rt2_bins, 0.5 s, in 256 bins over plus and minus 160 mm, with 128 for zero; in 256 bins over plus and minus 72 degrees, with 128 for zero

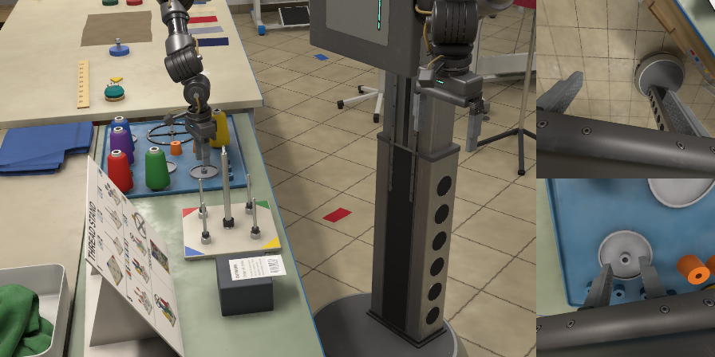R 375 -358 53, 0 0 -100, -16 -99 0, 36. L 367 478 412, 0 0 -100, 0 -100 0, 110. Base. Camera 1360 1268 984, -53 -71 -47, -79 61 -3

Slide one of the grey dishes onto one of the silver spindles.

0 128 129 117 128 128 128 172 128 128 128 128 128 128 0 128 128 128
